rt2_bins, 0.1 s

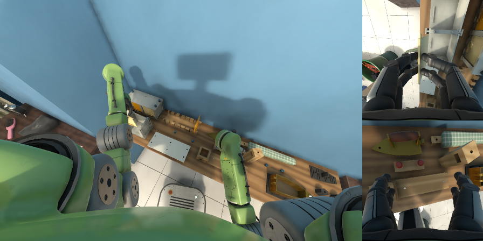R 380 -219 983, 24 -33 -91, -34 -91 24, 126, tips 18 -74 147, 18 74 147, -18 74 147, -18 -74 147. L 466 410 1063, -21 6 -98, 94 -24 -22, 1, tips 18 3 144, 18 -13 147, -18 -14 147, -18 2 142. Base. Camera 102 13 1650, 54 9 -84, 17 -99 0

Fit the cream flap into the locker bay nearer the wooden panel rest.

0 128 128 128 128 128 128 0 128 128 128 128 128 128 128 128 128 128 128 128 128 129 127 122 131 128 255 128 128 128 128 128 128 128 128 128 128 128 128 128 128 128
